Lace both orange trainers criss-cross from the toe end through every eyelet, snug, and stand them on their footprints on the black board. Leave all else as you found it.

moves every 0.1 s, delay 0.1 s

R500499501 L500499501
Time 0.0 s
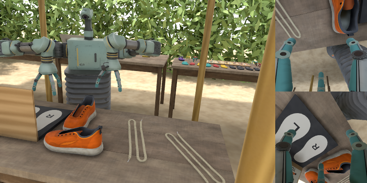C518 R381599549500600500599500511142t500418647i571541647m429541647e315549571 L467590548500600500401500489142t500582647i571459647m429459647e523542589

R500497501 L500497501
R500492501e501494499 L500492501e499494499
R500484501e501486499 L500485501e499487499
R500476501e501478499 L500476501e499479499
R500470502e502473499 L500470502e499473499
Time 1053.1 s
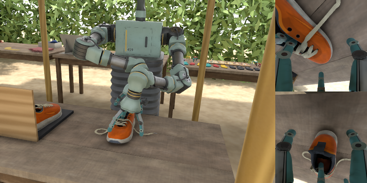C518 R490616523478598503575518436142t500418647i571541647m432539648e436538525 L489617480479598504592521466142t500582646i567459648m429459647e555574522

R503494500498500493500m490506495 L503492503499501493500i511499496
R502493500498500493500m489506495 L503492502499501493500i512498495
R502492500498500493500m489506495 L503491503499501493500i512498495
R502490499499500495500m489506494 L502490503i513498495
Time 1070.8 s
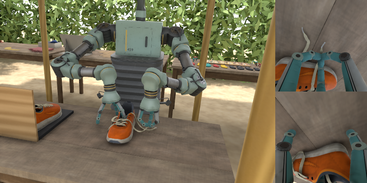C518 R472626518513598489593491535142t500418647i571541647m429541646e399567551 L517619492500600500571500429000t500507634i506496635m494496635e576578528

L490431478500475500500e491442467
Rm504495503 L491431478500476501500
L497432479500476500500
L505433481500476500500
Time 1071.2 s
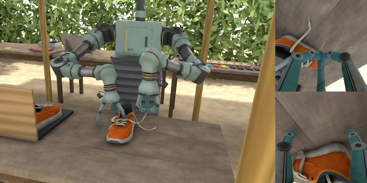C518 R472626518513598489593491535142t500418647i571541647m429541646e399567551 L513597484500600500588500452000t500507634i506496635m494496635e574559516

L517434483500475500500
L526435485501475501500e517443494
Rm505495503 L532436486500475501500e519445498
Re502500498 L534436486500476500500e518447501
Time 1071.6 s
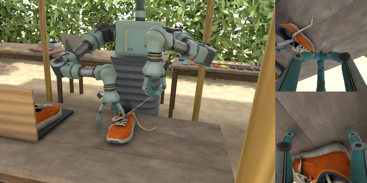C518 R472626518514598489593491535142t500418647i571541647m429541646e399567551 L518575478500600500598500480000t500506634i506496635m494496635e577537511

L534436486500476500500e514446503
L531439487500477500500
L522456492500484500500
L511477497
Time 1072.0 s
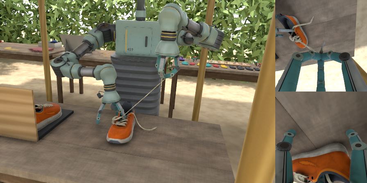C518 R472626518513598489593491535142t500418647i571541647m429541647e399567551 L529554473500600500600500508000t500506634i506496635m494496635e583519512

hold
hold
L499499501500500500500
hold
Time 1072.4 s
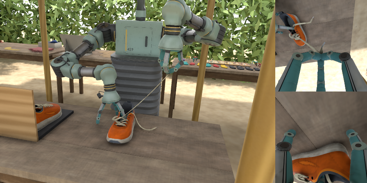C518 R472626518514598489593491535142t500418647i571541647m429541647e399567551 L531551472500600500599500512000t500506634i506496635m494496635e584514513

Rm504495502 L500498501t500491494i489507491m511507491
L502497500t500490493i488507490m512508490
L503496500
L503495499e499493501
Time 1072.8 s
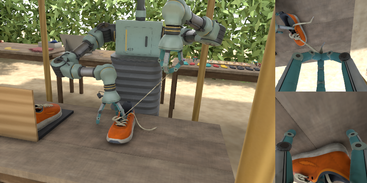C518 R472626518514598489593491535142t500418647i571541647m429541647e399567551 L531550472500600500599500512000t500506634i506496635m494496635e584513513

L503494500m512508489e499492501
L503494499e499493501
L503494500
L503495500
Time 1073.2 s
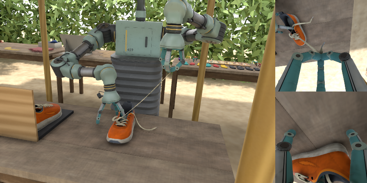C518 R472626518514598489593491535142t500418647i571541647m429541647e399567551 L532549471500600500599500512000t500506634i506496635m494496635e585511514

L503495500
L503495500
L503494499
L503494499
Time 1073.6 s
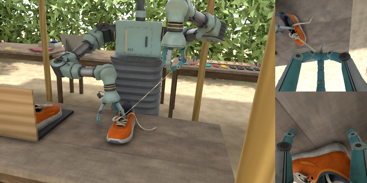C518 R472626518513598489593491535142t500418647i571541647m429541647e399567551 L534548471500600500599500512000t500506634i506496635m494496635e585510514

L503494500
L503495500
L503495500
L503495500
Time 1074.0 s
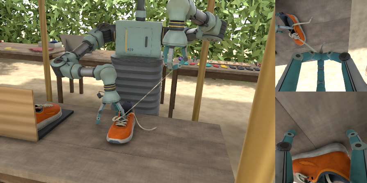C518 R472626518514598489593491535142t500418647i571541647m429541647e399567551 L535546470500600500599500512000t500506634i506496635m494496635e586509514

L503494500
L503494500
L503494499
L503494499
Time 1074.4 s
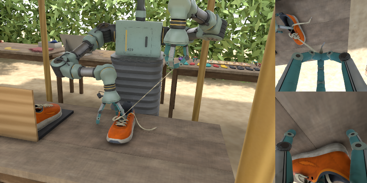C518 R472626518514598489593491535142t500418647i571541647m429541647e399567551 L536545470500600500599500512000t500506634i506496635m494496635e586508514

L504494499
L504494500
R500499501500500500500 L500499502
hold
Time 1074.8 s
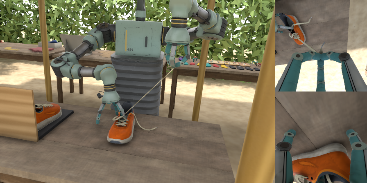C518 R472626518513598489593491535142t500418647i571541647m428541646e399567551 L537544469500600500599500512000t500506634i506496635m495495635e586507515

Rm506495503
L499499502
hold
Rm506497503
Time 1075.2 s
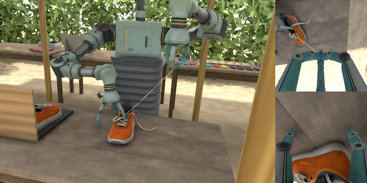C518 R473626518514598488593491535142t500418647i571541647m428540647e399567551 L536544469500600500599500512000t500506634i506496635m494496635e586507515

Rm506498502
Rm507498502
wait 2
R500492502 L500519503502486498500
R500485502 L500539505504472496500
R499478501m506498503 L501557507505461494500
R499476500m506499502 L501560507505459494500
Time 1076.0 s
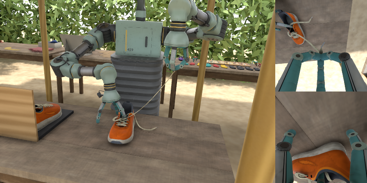C518 R473624518514598489593491535142t500418647i571541647m429540647e399566550 L536549470502600502597498524000t500506634i506496635m494496635e586509514

R499468501 L500560507504458493500
R500460501m503500501 L498559508504458492500e492526495
R501452501m501500500 L494556510503458491500e486524493
R501453504500501501500m497501499 L489554512502459491500e482524492
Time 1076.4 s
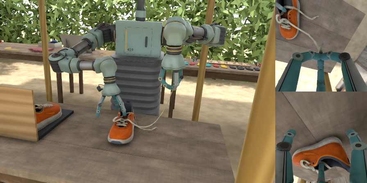C518 R472614518514598489593491535142t500418647i571541647m434539648e398559547 L536570472507599510574488567000t500506634i506496635m495495635e586516513

R507464521502506502500m495501499 L481550514502459490500
R513479540504512504500m495502499 L474547517501459489500
R519490555506516505500m498501499 L466542521501459488500
R520494557506517505500e531481477 L462539524500459487500
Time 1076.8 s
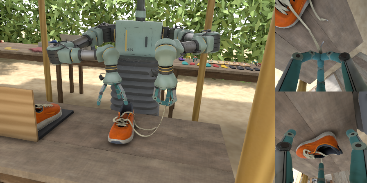C518 R474602523511599490595492530142t500418647i571541647m429541647e399547542 L531588476512598517532480592000t500506634i506496635m495495635e579522511

R514496541504513504500e525487483 L458534526500459487500
Re514496492 L455530527499460486500
L453525528499460485500
R500499502 L453520528498463485500
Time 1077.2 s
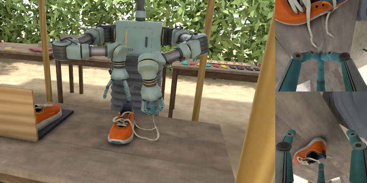C518 R480600538505600493599496514142t500418647i571541647m430541647e407541535 L518601485518595524483479596000t500506634i506496635m495495635e565525508

L466512521498473489500
L482505512
hold
hold
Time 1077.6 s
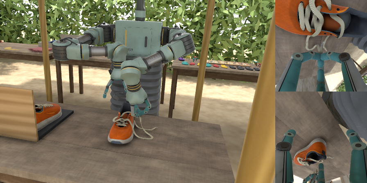C518 R479600538505600494599496513142t500418647i571541647m430541647e408542535 L506607493522593529449486585000t500506634i506496635m495495635e550526508

hold
hold
hold
L499497502499499494500
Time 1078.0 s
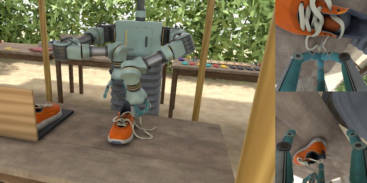C518 R480600538505600494599496513142t500418647i571541647m430541647e408542535 L506607493522593529448486584000t500506634i506496635m495495635e550526508

L498496503497498488500
L495495505496498482500
L494496506495498481500
L492498507495498480500
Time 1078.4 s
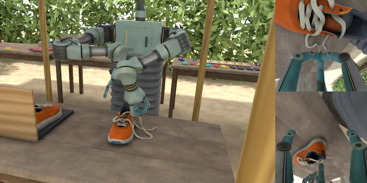C518 R480600538505600494599496513142t500418647i571541647m430541647e408542535 L506606493531591527446493584000t500506634i506496635m495495635e544524509

L492499507495497481500e457510510
L491501507494498481500e456518511
L491502507494498482500e460521513
L493502506496499487500e469518511
